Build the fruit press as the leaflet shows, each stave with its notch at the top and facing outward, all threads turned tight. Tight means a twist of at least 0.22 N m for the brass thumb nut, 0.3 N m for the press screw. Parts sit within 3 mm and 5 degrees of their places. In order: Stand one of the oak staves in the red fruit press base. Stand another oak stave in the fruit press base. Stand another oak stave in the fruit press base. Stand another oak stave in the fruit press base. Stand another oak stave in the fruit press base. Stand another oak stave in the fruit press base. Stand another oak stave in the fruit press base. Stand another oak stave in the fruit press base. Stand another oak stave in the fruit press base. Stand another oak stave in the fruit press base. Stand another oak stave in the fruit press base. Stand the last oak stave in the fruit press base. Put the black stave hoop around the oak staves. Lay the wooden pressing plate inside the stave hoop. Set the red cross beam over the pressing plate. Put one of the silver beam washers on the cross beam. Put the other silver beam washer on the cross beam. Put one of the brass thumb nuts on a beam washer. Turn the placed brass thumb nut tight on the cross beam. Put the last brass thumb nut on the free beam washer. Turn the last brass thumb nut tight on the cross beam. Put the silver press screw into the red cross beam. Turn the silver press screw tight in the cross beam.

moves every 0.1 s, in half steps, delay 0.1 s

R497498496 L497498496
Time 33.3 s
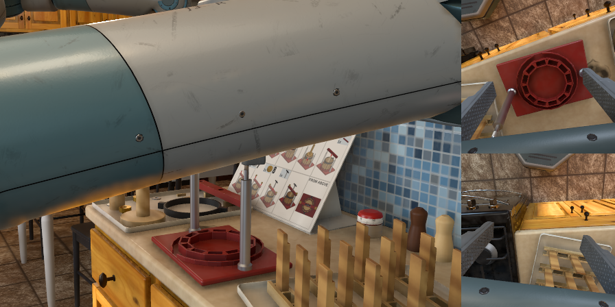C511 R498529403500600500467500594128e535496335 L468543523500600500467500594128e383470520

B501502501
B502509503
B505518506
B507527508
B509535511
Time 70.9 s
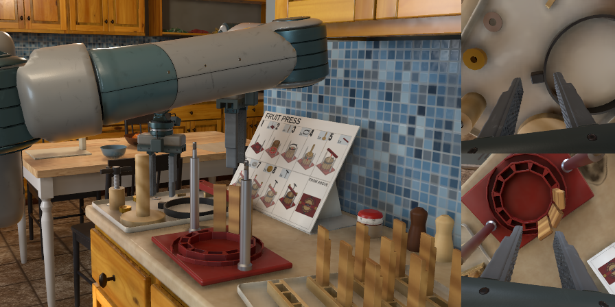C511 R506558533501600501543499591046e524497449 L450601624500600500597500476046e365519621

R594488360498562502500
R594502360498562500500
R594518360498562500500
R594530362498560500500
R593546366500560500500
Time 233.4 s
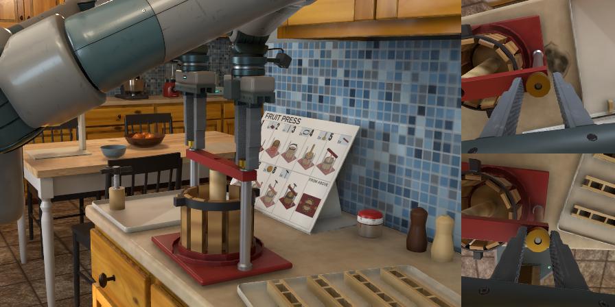C511 R506555507500600500522500402033e520467425 L477555563500600500437500578044e404474604

R495498495500660502500 L498496498500340500500
R495498495500658502500e470452515 L498498498500340500500e503464481
R495498497500632502500 L497498496500340498500
R495498497500596500514 L498498498500338498500e502458477
R495498497500522500511 L498498498500362498500
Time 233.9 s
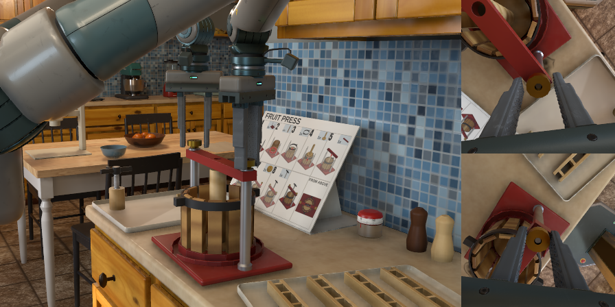C511 R506555507500600500433500426046e514458427 L477555562500600500402500481044e403466601

R498498498500446500500 L500496498500400500460
R500498498500384500500 L500498498500476500460
R500500498500352500500 L499498496500556500466
R500498498500340500500 L499498496500616500500e503536518
R497498496500336500500e528554495 L499498496500648500500
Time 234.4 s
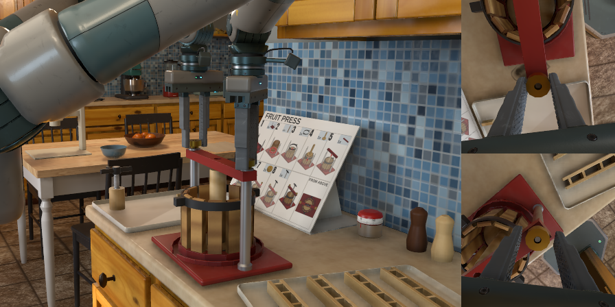C511 R506555507500600500490500401044e518465426 L477555563500600500405500469033e403466600

R497498496500336500500 L497498496500660500500
R499498496500338500500 L497498496500662500500e507544519
R499500496500340500500 L497498496500662500500
R500500498500340500500e520544501 L497498496500660500500
R498498498502340500500 L497498496500660500500
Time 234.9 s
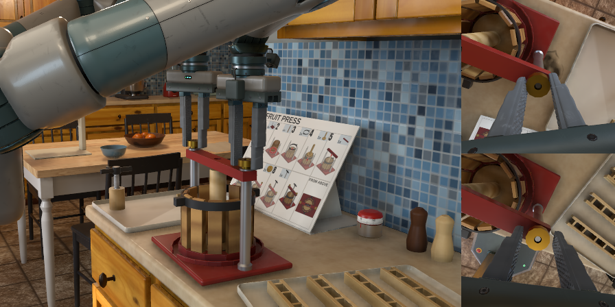C511 R506555507500600500584500445044e523474425 L477555563500600500427500569033e403474604

R497498496502340500500 L497498496500660500500e508538513
R497498496500342500500 L497498496500660500500
R497498496500342500500e513540504 L497498496502660500500e508532509
R498498498500342500500 L498498498502658500500
R498498498500342500500 L498498498502658500500
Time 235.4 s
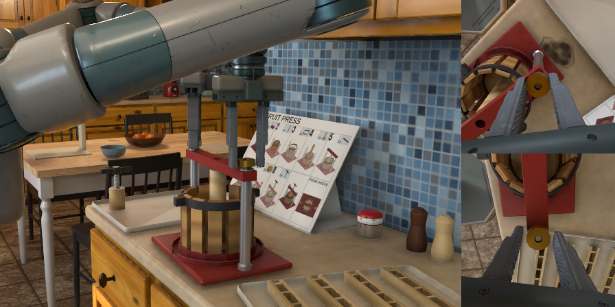C511 R506555507500600500583500556044e526481424 L477555563500600500536500593033e404480607

R498498498500340500500e511536504 L498498498502658500500e509532507
R500498498500340500500 L498498498502660500500
R499500496500350500500 L498498498502660500500e509526505
R498500498500382500500 L498498498500660500500
R498500498500426500460 L498498498500658500500e507526505
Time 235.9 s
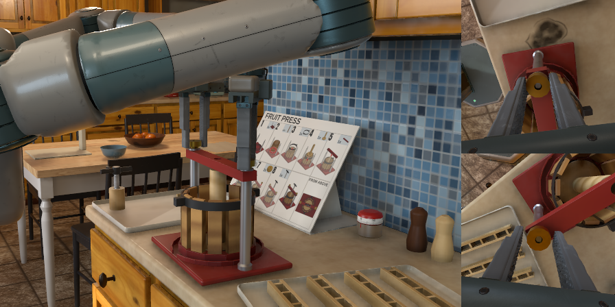C511 R506555507500600500506500600044e528488425 L477555563500600500597500524033e405486608

R498498498500498500460 L498498498500658500500
R497498496500564500466e496486503 L498498498500658500500e507526505
R497498496500612500500 L498498498500660500500
R497498496500636500500 L500498498500660500500e507528505
R497498496500644500500 L500498498500660500500
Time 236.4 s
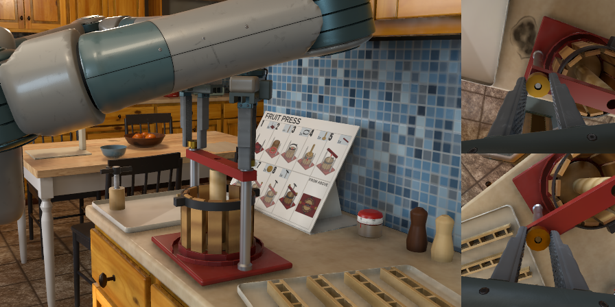C511 R506555507500600500538500593033e527485424 L477555563500600500567500426033e406491609

R497498496500648500500e490470502 L500498498500658500500e507524503
R497498496500650500500 L500498498500634500500
R497498496500652500500 L500498498500598500500
R497498496500622500500 L500498498500558500500
R497498496500578500500
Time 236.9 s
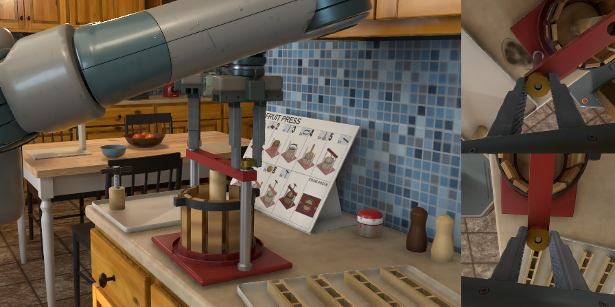C511 R506555507500600500599500515033e525480424 L476555563500600500489500401033e406495610

L500498498500512500500
hold
hold
hold
R497498496500544500500e494486503 L500498498500452500514e500492498
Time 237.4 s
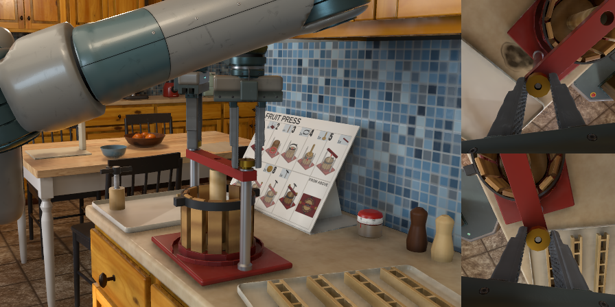C511 R506555507500600500600500505033e525479424 L476555563500600500486500401033e406495610

R497498496500588500500 L500498498500404500511
R497498496500624500500 L500498498500364500500
R497498496500640500500e485466505 L497498496500348498500e497480496
R497498496500644502500 L497498496500344500500
R497498496500646502500 L497498496500342500500e497472494
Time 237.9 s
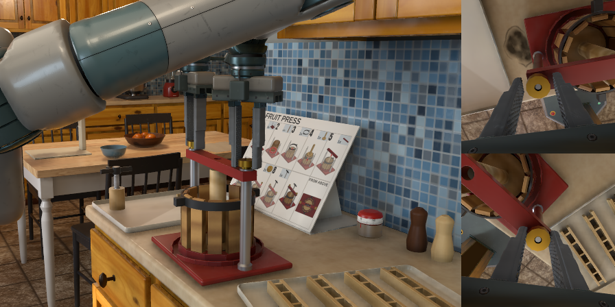C511 R506555507500600500578500437033e523473425 L477555563500600500561500421044e406492609

R499498496500624502500 L497496496500342500500
R499498496500592500500 L497496496500342500500
R499498496500556500500 L497498496500340500500e499478494
L500498498500340500500
L500498498500340500500e501474492
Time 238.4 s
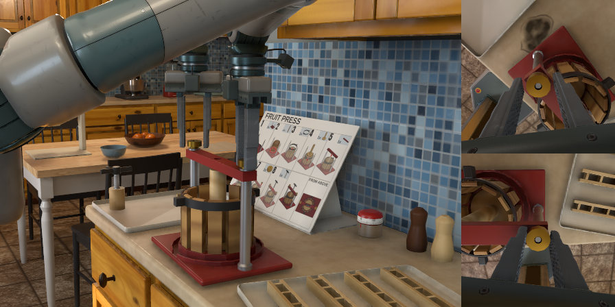C511 R506555507500600500529500404033e521469425 L476555563500600500599500515044e405487608

L500498498500342500500
L498498498500342500500e500472490
L497498496500342500500
L499496496500340500500
L499498496500340500500e502470487
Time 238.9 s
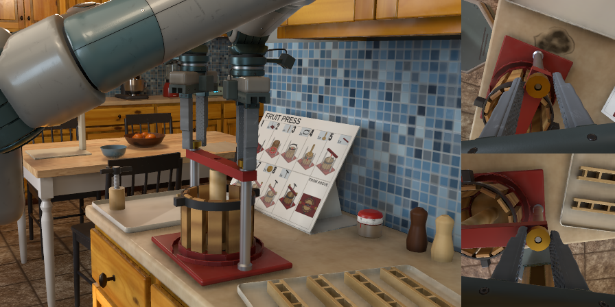C511 R506555507500600500527500404033e520469425 L477555563500600500524500597044e404481607

L499498496500340500500
L498498498500342500500
L500498498500342500500e502466486
L500498498500342500500
L499496496500342500500
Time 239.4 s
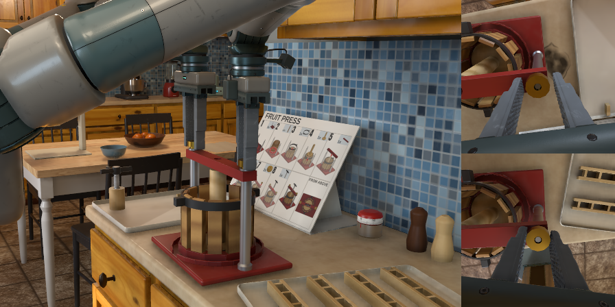C511 R506555507500600500527500404033e520469425 L477555563500600500434500575044e404474604

L497496496500340500500e501464482
L497498496500344500500
L500498498500374498500
L500498498500416500460
L500496498500492500460e504500499
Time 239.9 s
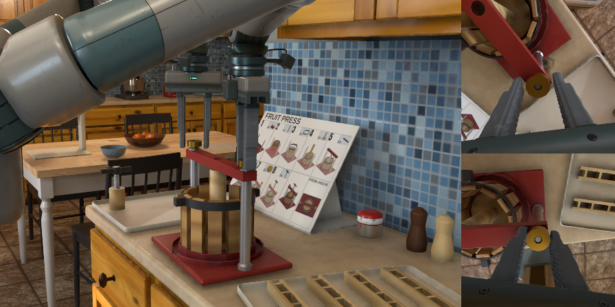C511 R506555507500600500527500404033e520469425 L477555563500600500400500491031e403468601

L499498496500566500469e505516507
L499498496500620500500
L499498496500648500500
L497498496500658500500e505542517
L497498496500660500500
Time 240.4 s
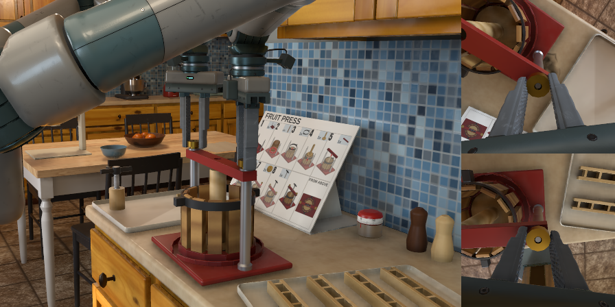C511 R506555507500600500527500404033e520469425 L477555563500600500423500564031e404473604

L497498496500660500500e504536513
L497498496500662500500
L497498496500662500500e506534511
L497498496500662500500
L498498498500662500500
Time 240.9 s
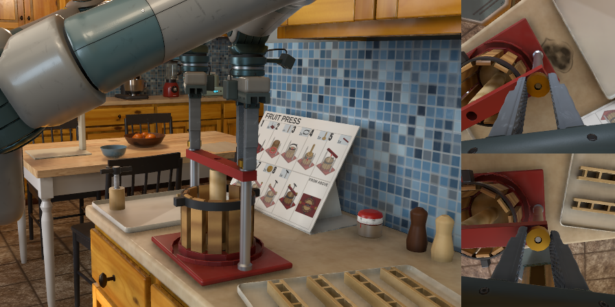C511 R506555507500600500527500404033e520469425 L477555563500600500510500599031e404480606

L498498498500662500500e508534509
L498498498500662500500
L498498498500662500500e507528507
L498498498500662500500
L498498498500662500500
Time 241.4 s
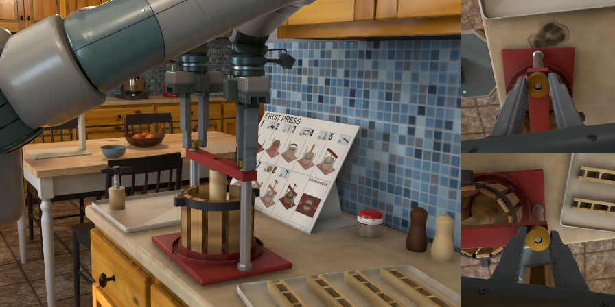C511 R506555507500600500527500404033e520468425 L477555563500600500596500527031e405486608

L498498498500662500500e507528505
L498498498500658500500
L498498498500628500500
L500498498500592500500
L500498498500552500500
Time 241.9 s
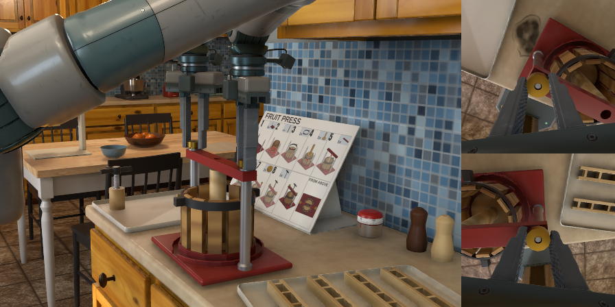C511 R506555507500600500527500404033e520469425 L477555563500600500582500443031e405490609

hold
hold
hold
hold
hold
R497498496500548500500e491484506 L500498498500518500500
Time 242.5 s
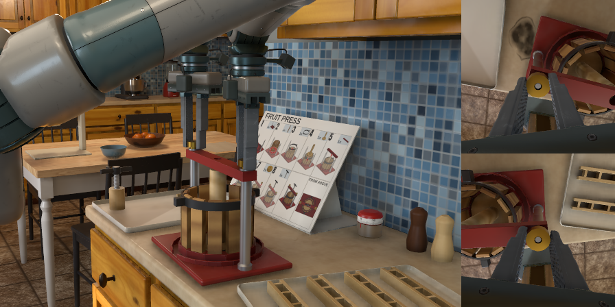C511 R506555507500600500527500404033e520469425 L477555563500600500578500437031e406491609

R499498496500590500500 L500498498500534500500
R499498496500590500500 L500498498500534500500
hold
R499498496500528500500
hold
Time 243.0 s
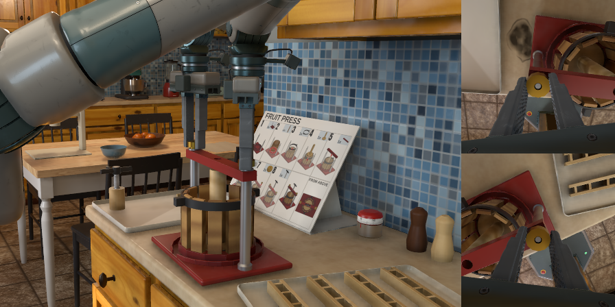C511 R506555507500600500486500401033e518465426 L477555563500600500568500426031e406492609

hold
hold
R499498496500548500500 L500498498500502500515
R499498496500590500500 L500498498500502500513
R499498496500588500500
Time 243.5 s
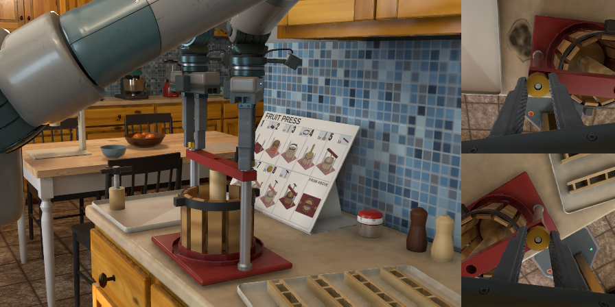C511 R506555507500600500473500404032e517463426 L477555563500600500567500426046e406492609

R497498496500558500500 L497492496500502498540e500492498
L496466499502498498540
L490436504502492500540
L471414521500478500526
L447408544500462500500
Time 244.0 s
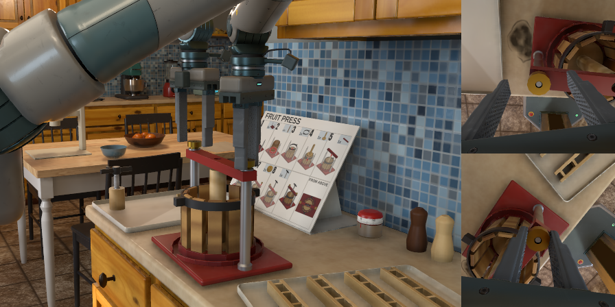C511 R506555507500600500445500416031e516461426 L476550563500600500568500427106e404488609

L419422571500448500500e403470527
L397446595500440500500e376488535
L386480607500436500500e364508538
L384510613500434502500e360532538
L385534613500434502500e361544532
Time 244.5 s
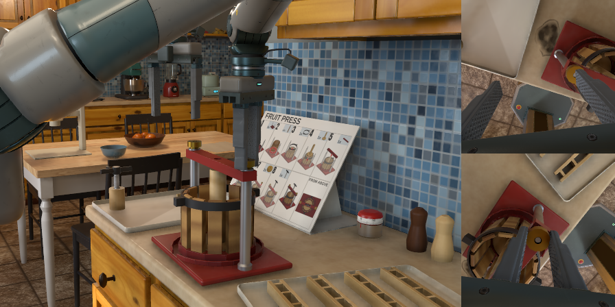C511 R506555507500600500445500417031e516461426 L458539581501600500591499460108e380486616

L387552613500434502500e364552525
L389564610500434502500e367558519
L393572608500434502500e372562512
L394580603500434502500e379562505
L396586601500432500500e386564497
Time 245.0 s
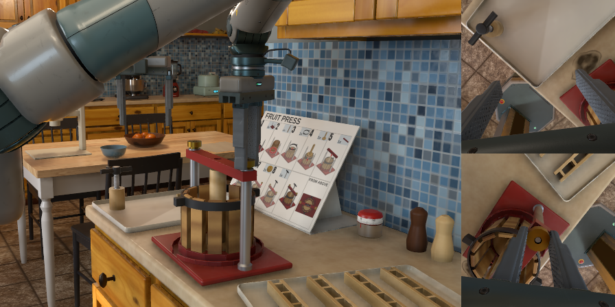C511 R506555507500600500444500417031e516461426 L436552604500600499600500504108e353497619

L399594597502432500500e389560491
L404602590502434500500
L419604573502440502500
L440598553502450502500
L463572531502466502500
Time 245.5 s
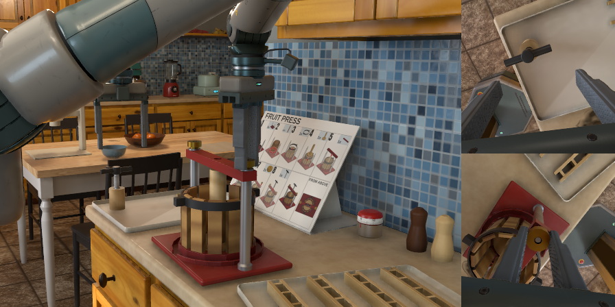C511 R506555507500600500444500417031e516461426 L419571621500600500589500545108e334508617

hold
hold
R497498496500502500500
hold
hold
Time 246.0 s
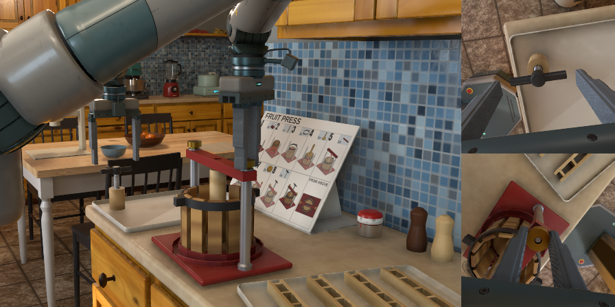C511 R506555507500600500444500417031e516461426 L417577623500600500586500552108e332510617

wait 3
L499496496
hold
hold
R497498496500550500500e488480512
R497498496500590500500
R497498496500592500500
R499498496500564500500
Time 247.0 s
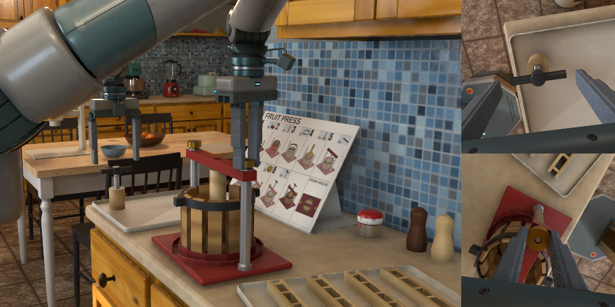C511 R506555507500600500422500438033e514457428 L417577623500600500586500552108e332509617

hold
hold
hold
R499498494
hold
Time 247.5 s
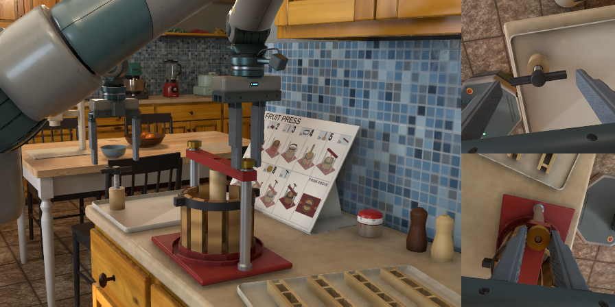C511 R505555507500600500414500448033e513456428 L417577623500600500586500552108e332509617

R499498494500494500514
R499498494500452500511
R499498494500404500500
R499498496500364500500
R502498498500344500500e532554495
R502500498500338500500
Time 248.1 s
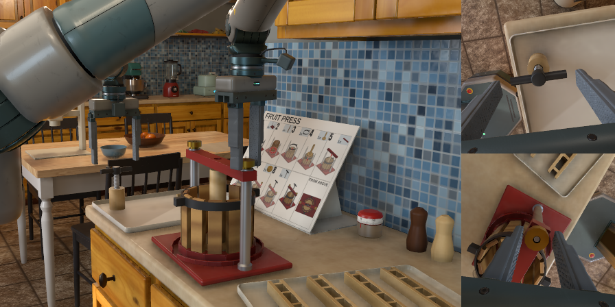C511 R505555507500600500459500409044e517462426 L417577623500600500586500552108e332509617

R500500498500334500500
R497498496500334500500
R499498496500340500500e522546498
R499498496500372500500
R500498498500418500460
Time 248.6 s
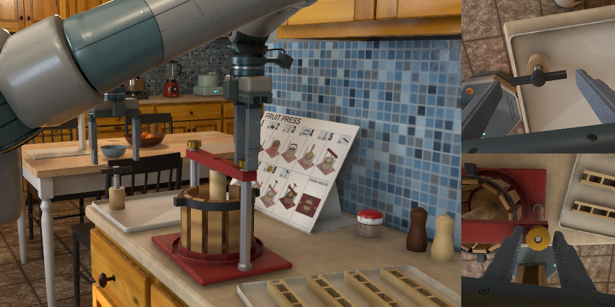C511 R505555507500600500553500415044e522472425 L417577623500600500586500552108e332510617

R500498498500498500460
R499500496500566500460
R499500496500592500490
R499500496500584500490
R499498496500554500490
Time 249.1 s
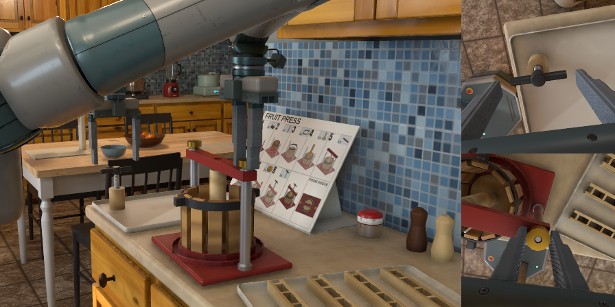C511 R505555507500600500541500409034e521470425 L417577623500600500586500552108e332510617

R499498496500530500490
hold
R499498496
hold
hold
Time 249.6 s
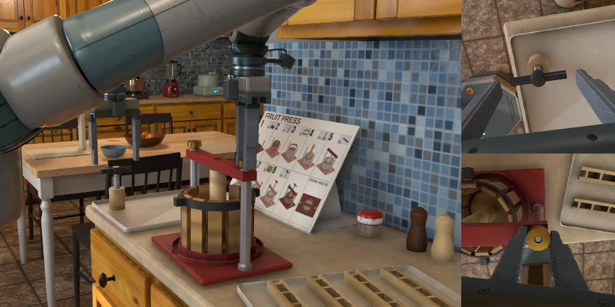C511 R505555507499600500529500404033e521469425 L417577623500600500586500552108e332510617

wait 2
R499498496500550498500e491482508
R499498496500590498500
R499498496500590498500
R499498496502558500490
R499498496500526500490
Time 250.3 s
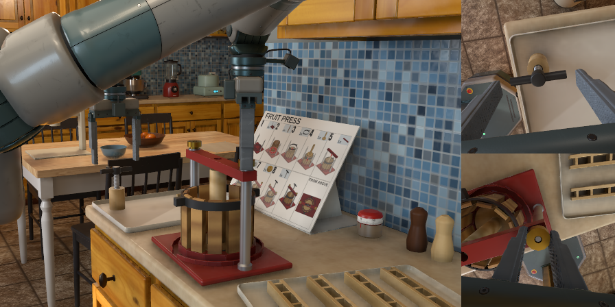C511 R505555507500600500493500400033e519466425 L417577623500600500586500552108e332510617

R501498496500510500490
hold
hold
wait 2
R501498496500552500500e488480510
R501498496500592500500
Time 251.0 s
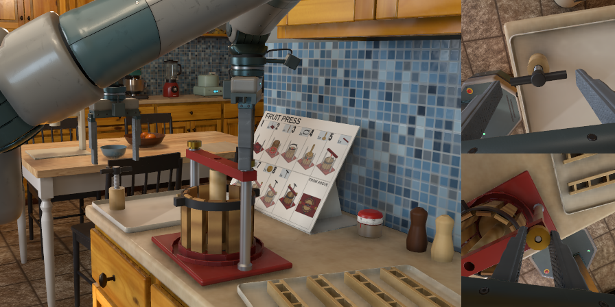C511 R505555507500600500483500401033e519465425 L417577623500600500586500552108e332509617

R499498496500592500500
hold
R499498496500528500500
hold
hold
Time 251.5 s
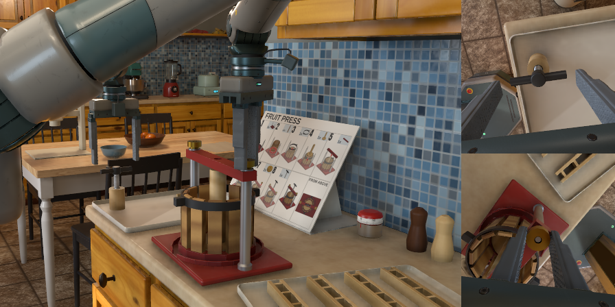C511 R506555507500600500445500416032e516461426 L417577623500600500586500552108e332509617

hold
R499498496500548500500
R499498496500588500500
R497498496500588500500
R497498496500558498500
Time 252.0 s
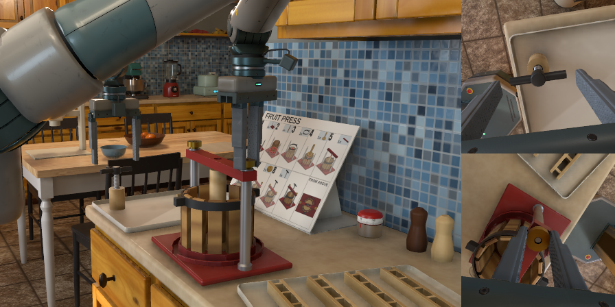C511 R506555507500600500422500437033e514458427 L417577623500600500586500552108e332509617

R497498496500530500490
R499498496500514500490
R499498494500506500490
hold
hold
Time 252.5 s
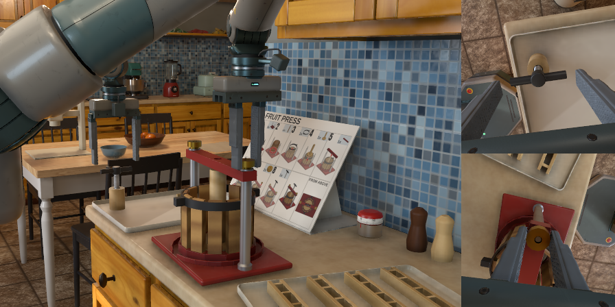C511 R506555507500600500415500447033e513457427 L417577623500600500586500552108e332509617

hold
R499498494500452500514
R499498494500402500511
R499498496500360500500
R500500498500344500500e530552497
R500498498500336500500
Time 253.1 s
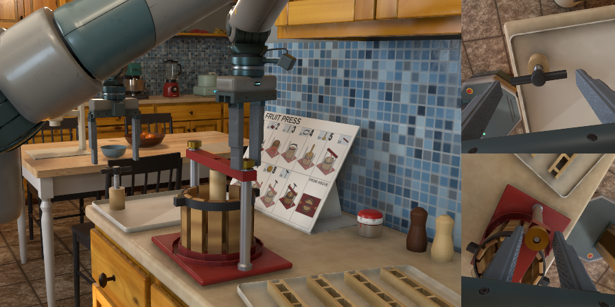C511 R505555507500600500461500408044e517463426 L417577623500600500586500552108e332509617

R500498498500334500500
R500498498500336500500
R499498496502342500500e522546498
R499498496502372500500
R499498496502414500460
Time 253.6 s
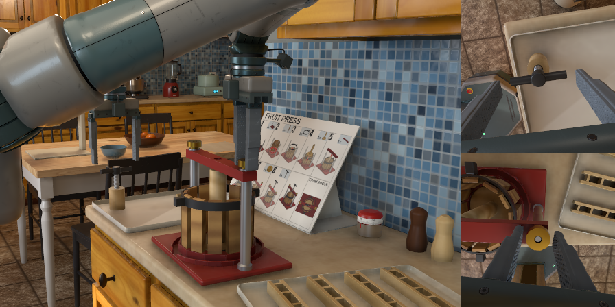C511 R505555507500600500555500416044e522472425 L417577623500600500586500552108e332510617

R499498496500492500460
R499500496500562500490
R499500496500592500490
R499500496500586500490
R499500496500558500490
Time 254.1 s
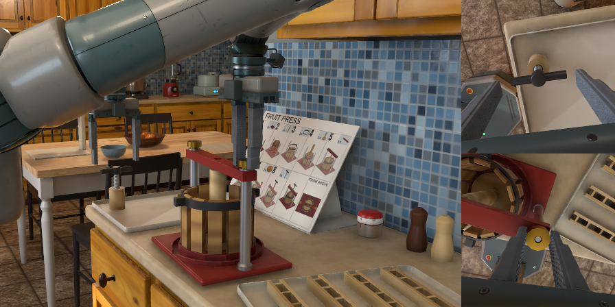C511 R505555507500600500544500410034e522471425 L417577623500600500586500552108e332510617

R499498496500532500490
hold
hold
hold
hold
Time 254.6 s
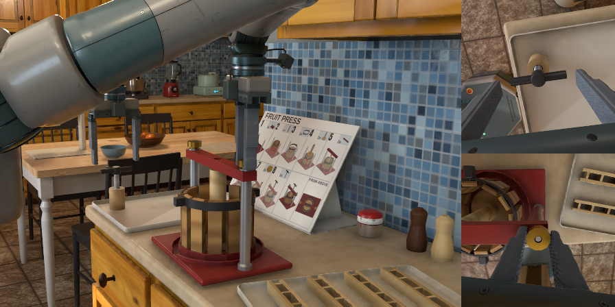C511 R505555507500600500531500405033e521470425 L417577623500600500586500552108e332510617

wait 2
R499498496500550500500e489482508
R499498496500590500500
R499498496500590500500
hold
R501498496500528500500
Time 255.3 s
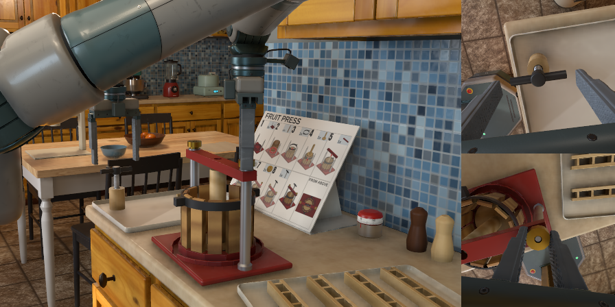C511 R505555507500600500496500400032e519466425 L417577623500600500586500552108e332510617

hold
hold
hold
R499498496500504500514
R499498496500504500512
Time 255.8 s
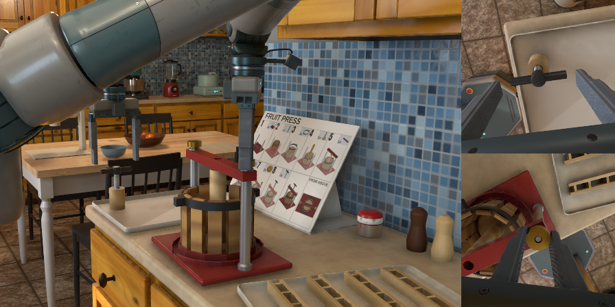C511 R505555507500600500489500401044e519466425 L417577623500600500586500552108e332510617

R499498496
hold
R500494498 L500502498
R499466496 L499528496
R500436490 L501552496
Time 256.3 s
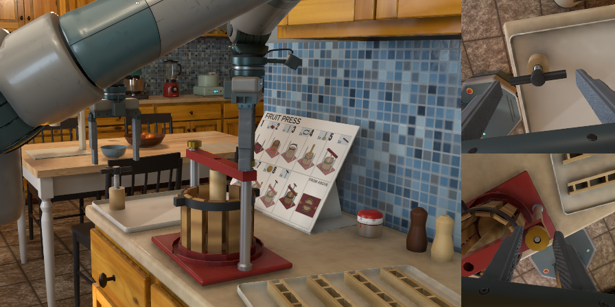C511 R506554507500600500487500401044e519465425 L417578623500600500586500552108e332510617

R506412462 L501556494500498500500
R510406429 L499544494
R518418391 L499524496
R525440364e491486366 L499510496500500498460
R532470344 L499502496500500498460
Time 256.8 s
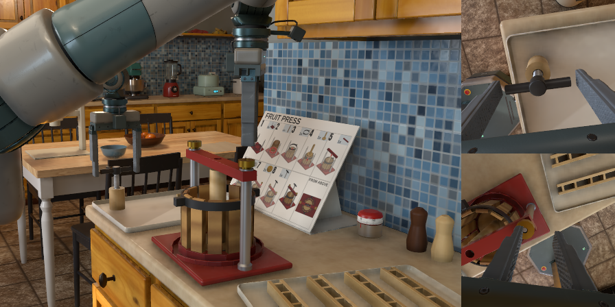C511 R508539494500600501487501401044e516459409 L417586623500600500585500553097e333512617

R535494338 L499500496500500500460
R537514337 L499500496500500500490
R537526335 L500500498500500500490
R537530335e479564343 L500500498500500500490
R535526336e470568347 L500494498
